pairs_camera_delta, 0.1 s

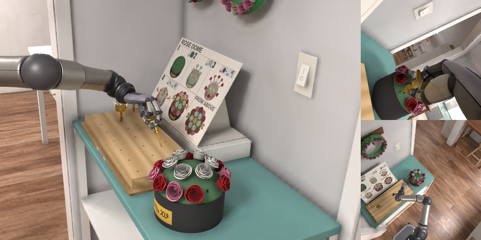R -74 11 1213, 34 93 -11, 79 -35 -51, 6, tips 13 28 104, 20 48 104, 5 44 104, -8 36 47. Base. Camera 1503, 3 -92 -39

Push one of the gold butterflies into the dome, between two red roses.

position x=+4 y=+11 z=-14 rotation rx=-2.2 ry=+14.2 rz=-7.4 grip=-6 thumb thumb_x=+2 thumb_y=+11 thumb_z=-3 index index_x=-1 index_y=-6 index_z=-2 middle middle_x=+0 middle_y=-2 middle_z=-1 ring ring_x=+0 ring_y=+0 ring_z=+0 | base forward=+0 left=+0 turn_left=+0.0
